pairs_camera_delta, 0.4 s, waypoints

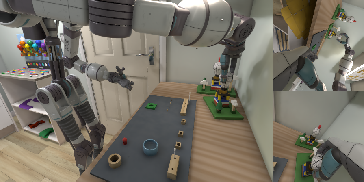R 433 -68 685, 7 92 39, 67 -34 67, 52, tips 21 20 153, 33 93 154, 9 93 154. L -77 -94 907, 6 -27 -96, -64 -75 17, 119, tips 21 14 152, 30 -130 154, 6 -130 154. Base. Camera 415, -7 -91 -40

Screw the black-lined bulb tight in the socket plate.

R: position x=-1 y=+2 z=+0 rotation rx=+2.5 ry=+25.7 rz=+10.7 grip=-14 thumb thumb_x=+0 thumb_y=+12 thumb_z=-2 index index_x=-1 index_y=-6 index_z=-1 middle middle_x=+0 middle_y=-7 middle_z=-2 | L: position x=+0 y=+0 z=+0 thumb thumb_x=+0 thumb_y=+0 thumb_z=+0 | base forward=+0 left=+0 turn_left=+0.0
